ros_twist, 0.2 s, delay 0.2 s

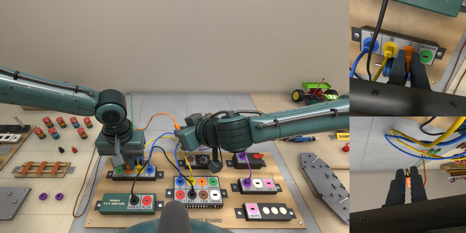R 459 -17 911, 60 47 -65, -62 79 0, 10. L 378 134 854, -6 0 -100, 0 100 0, 10. Base. Head 0 43. Camera 112 0 1296, 73 0 -68, 0 -100 0

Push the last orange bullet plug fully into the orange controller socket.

right_twist: {linear: {x: 0.000, y: 0.000, z: 0.000}, angular: {x: 0.00, y: 0.00, z: 0.00}}
right_gripper: {position: 0.000}
left_twist: {linear: {x: 0.000, y: 0.000, z: 0.000}, angular: {x: 0.00, y: 0.00, z: 0.00}}
left_gripper: {position: 0.025}
cmd_vel: {linear: {x: 0.000, y: 0.000}, angular: {z: 0.00}}
head: {pan: 0.00, tilt: 0.00}
